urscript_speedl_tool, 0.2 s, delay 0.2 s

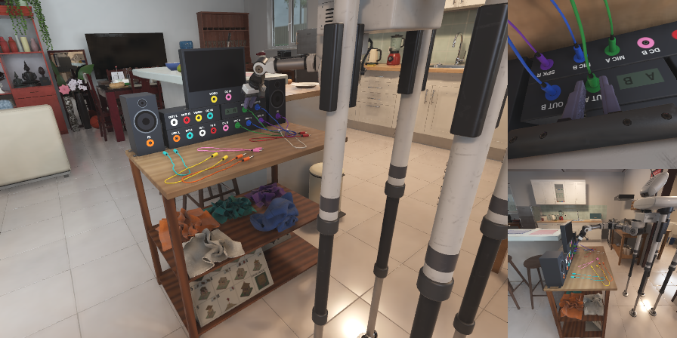R -40 264 1447, -32 85 43, -80 0 -59, 23. Base. Camera 1209, -2 39 92, 100 5 0

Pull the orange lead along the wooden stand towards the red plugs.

speedl(in_tool([0.114, 0.139, -0.085, -0.19, 0.00, -0.32]), a=5)
rq_move(223)
set_base([0.000, 0.000, 0.00])
